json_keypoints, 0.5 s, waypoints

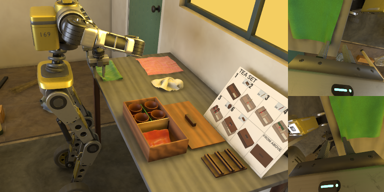R 197 63 37, 0 0 -100, 100 2 0, 42. L 194 285 37, 0 0 -100, -100 -2 0, 42. Base. Camera -58 -1337 803, 31 79 -53, 94 -32 7
{"right": {"points": [197.0, 63.4, 156.8, 166.3, 62.9, 36.7, 228.2, 63.9, 36.9]}, "left": {"points": [194.8, 285.2, 156.8, 163.5, 284.8, 36.9, 225.4, 285.9, 36.8]}, "base": [0.0, 0.0, 0.000]}

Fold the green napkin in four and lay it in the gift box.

{"right": {"points": [221.0, 80.2, 201.7, 186.4, 100.5, 81.8, 255.3, 60.1, 81.6]}, "left": {"points": [283.5, 317.0, 219.8, 257.2, 316.8, 99.9, 309.1, 317.7, 99.7]}}
